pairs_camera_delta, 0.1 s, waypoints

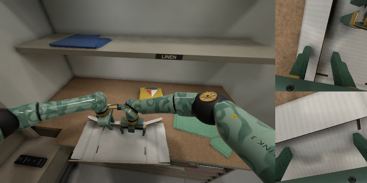R -26 233 605, 0 76 65, 99 7 -8, 109. L -151 194 623, 15 72 67, -4 68 -73, 37. Base. Head 6 40. Camera 583, 0 -76 -64

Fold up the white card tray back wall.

R: position x=+1 y=+2 z=+4 rotation rx=+0.1 ry=+1.1 rz=+0.4 grip=+1 | L: position x=-1 y=+18 z=+3 rotation rx=-3.1 ry=+0.5 rz=+0.8 grip=-3 | base forward=+0 left=+1 turn_left=+0.0 | head pan=-0.3 tilt=+0.0
